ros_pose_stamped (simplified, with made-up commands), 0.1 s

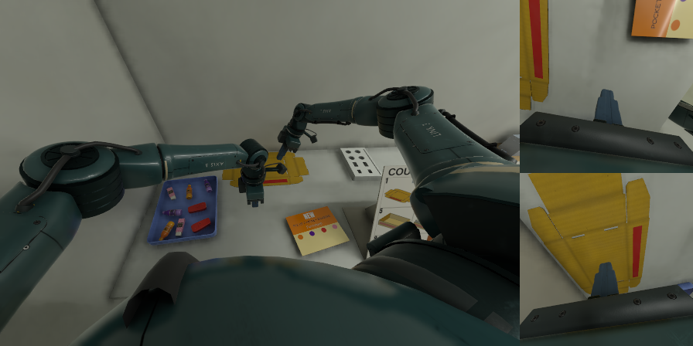R 576 -338 75, 10 32 -94, -95 32 1, 0. L 399 -148 82, -3 0 -100, -95 32 3, 0. Base. Head -24 47. Camera 102 -32 572, 62 -28 -73, -41 -91 0
right_pose: {position: {x: 0.5760, y: -0.3382, z: 0.0750}, orientation: {x: -0.572, y: 0.802, z: 0.104, w: 0.138}}
right_gripper: {position: 0.0000}
left_pose: {position: {x: 0.3995, y: -0.1478, z: 0.0821}, orientation: {x: 0.584, y: -0.812, z: -0.011, w: 0.012}}
left_gripper: {position: 0.0000}
base: {forward: 0.0000, left: 0.0000, turn_left: 0.000}
head: {pan: -0.420, tilt: 0.822}

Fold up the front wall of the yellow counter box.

right_pose: {position: {x: 0.5913, y: -0.3407, z: 0.0360}, orientation: {x: -0.557, y: 0.812, z: 0.105, w: 0.137}}
left_pose: {position: {x: 0.3994, y: -0.1479, z: 0.0821}, orientation: {x: 0.583, y: -0.812, z: -0.011, w: 0.012}}
base: {forward: 0.0001, left: 0.0000, turn_left: 0.000}
head: {pan: -0.418, tilt: 0.821}
